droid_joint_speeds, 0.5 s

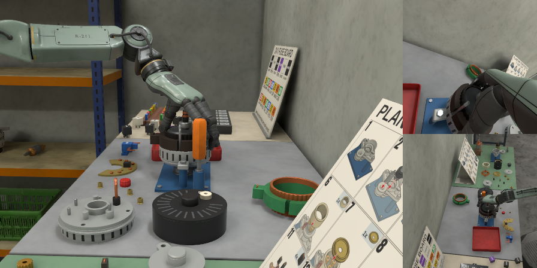R joints 6 11 80 -38 -70 65, 612 -171 90, 4 -8 -100, 43 -90 9, 115, tips 19 -19 144, 27 130 146, 5 131 147, -16 131 143. Torso joints 817. Base. Camera 238 -950 323, 45 86 -25, 89 -46 2

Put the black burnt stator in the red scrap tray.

[0.00, 0.00, 0.00, 0.00, 0.00, 0.00, 0.05, 0.000, 0.049, 0.010, -0.001, -0.028, 0.009, 0.000, -0.015, 0.003, 0.000, -0.013, 0.002, 0.000, 0.000, 0.000, 0.000]
